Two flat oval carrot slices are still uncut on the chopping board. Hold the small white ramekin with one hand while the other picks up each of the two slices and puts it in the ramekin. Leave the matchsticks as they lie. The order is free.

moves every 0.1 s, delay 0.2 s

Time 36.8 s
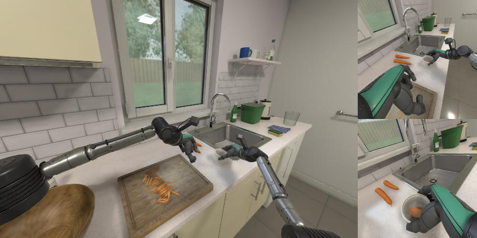C519 R566612409432564535546501589078t515501624i521594626m504594625r488590622l472591608e572587287 L520580360547587489477500403025t516481607i517425608m506457574r491460565l479461559e420549294

hold
R500500500
R500502500
R499503499
R499505499
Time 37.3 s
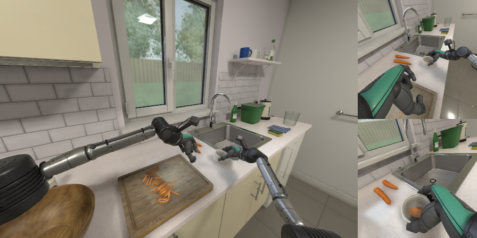C519 R566613409432564535546500589078t515501624i521594626m504594625r488590622l472591608e572587287 L520579360547587489477500403025t516481607i517425608m506457574r491460565l479461559e420549294

R500499500
hold
hold
hold
R500499499
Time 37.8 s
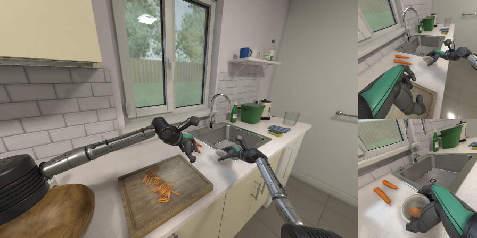C519 R566613409432564535546500589078t515501624i521594626m504594625r488590622l472591608e572587287 L520579360547587489477500403025t516481607i517425608m506457574r491460565l479461559e420549294

hold
Rt502537496i498477500m501489499r500496500 Lt500501500i499499500
Rt501517500i499490501m500495500r500498500 L500498499t499507504i498494504
Rt500499500i501500500m500501500r500501500 L499496499t499511511i499488512
Ri500501500l500501500 L496493496t499513515i499484516
Rt500499500i500502500m500502500r500502500l500502499 L494491493t500516512i500487511
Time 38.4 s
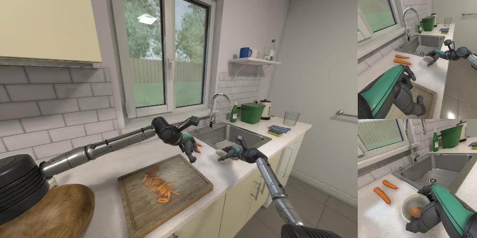C519 R566613409432564535546500589079t516501624i521595626m504595625r487590622l472591608e572587287 L520579359547587489477500403031t516485609i515421611m506457574r491460565l479461559e420549294

Rt500499500i500502500m500502500r500503500l500503499 L492490490t501516506i500489504
Rt500497500i500503500m500504500r500504500l500504498 L491490489t502514501i501490500
Rt500491499i500505500m500509500r500510500l499512494 L490490488t500508499i500491498
Rt500490499i500505500r500513500l500510495 L490490488t499504499
R500499499t500494499i500505499l499509496 L490491488
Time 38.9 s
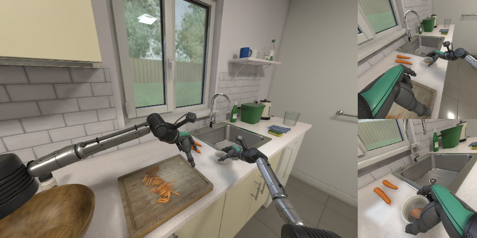C519 R566613409432564535546500589088t515496624i521599625m504599625r487595622l472594607e572587287 L516575356547587489477500403067t517509624i515397625m506457574r491460565l479461559e416548292

R501497499 L490491488i500497499
R504492498 L490491488t500501500
R507486496 L490491488
R511478494 L490492488
R515471492 L490492488
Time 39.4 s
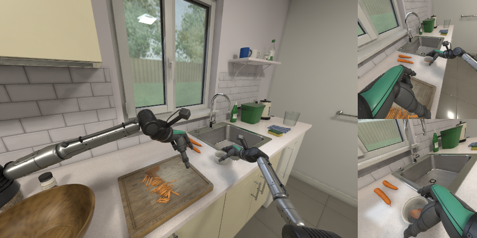C519 R567611408432564535546500589096t515488623i521605624m504606625r487606622l472604602e572587287 L511570349547587489477500403070t515512623i515397624m506457574r491460565l479461559e410546289

R518466490 L493494490
R520466489 L495496494
R519468490 L498498497
R519470491
R514476493
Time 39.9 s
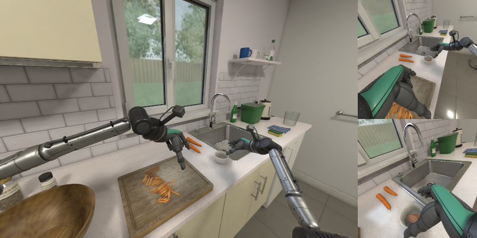C519 R575596404432564535546500589096t515488623i521605624m504606625r487606622l472604602e577587286 L508568345547587489477500403070t515512623i515396624m506457574r491460565l479461559e405545287

R510483495
R504491497
hold
hold
hold
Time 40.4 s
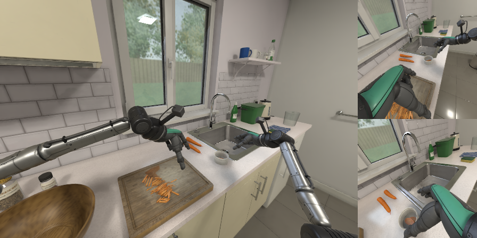C519 R580587401432564535546500589096t515488623i521605624m504606625r487606622l472604602e581585285 L507567345547587489477500403070t515512623i515396624m506457574r491460565l479461559e405545286

hold
hold
hold
hold
R500499500
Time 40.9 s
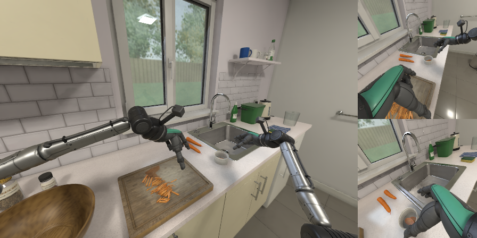C519 R580587401432564535546500589096t515488623i521605624m504606625r487606622l472604602e581585285 L507567345547587489477500403070t515512623i515396624m506457574r491460565l479461559e405545286

hold
hold
hold
hold
hold
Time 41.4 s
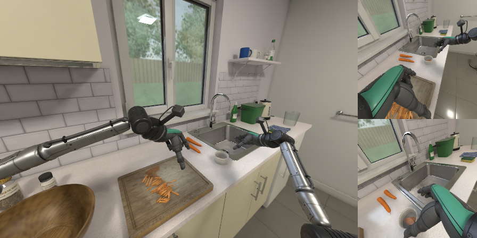C519 R580587401432564535546500589096t515488623i521605624m504606625r487606622l472604602e581585285 L507567345547587489477500403070t515512623i515396624m506457574r491460565l479461559e405545286

done
